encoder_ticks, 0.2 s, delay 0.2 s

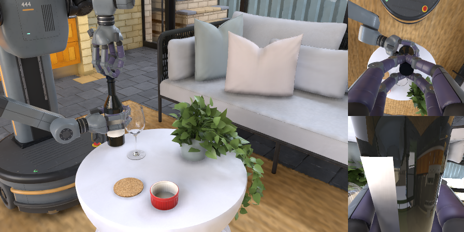R joints 61 42 -114 103 52 34 -89, 530 123 580, 21 98 0, -98 21 0, 0, tips 22 -6 171, 22 7 170, -22 7 170, -22 -8 170. L joints 140 27 -142 107 -49 62 147, 518 62 767, 0 0 -100, -16 99 0, 0, tips 24 6 173, 22 -7 174, -22 -6 173, -22 8 175. Torso joints 360. Camera 1487 -600 1137, -62 65 -43, 72 69 0
2740,2527,749,3219,2639,2437,1033,0,22,-6,171,22,7,170,-22,7,170,-22,-8,170,3646,2360,434,3264,1487,2754,3724,0,24,6,173,22,-7,174,-22,-6,173,-22,8,175,360

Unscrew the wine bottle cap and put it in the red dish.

2740,2527,749,3219,2639,2434,1032,0,22,13,160,22,-14,160,-22,-12,161,-22,14,160,3641,2369,445,3262,1479,2765,3728,0,22,-16,161,22,27,152,-22,26,153,-22,-27,152,360
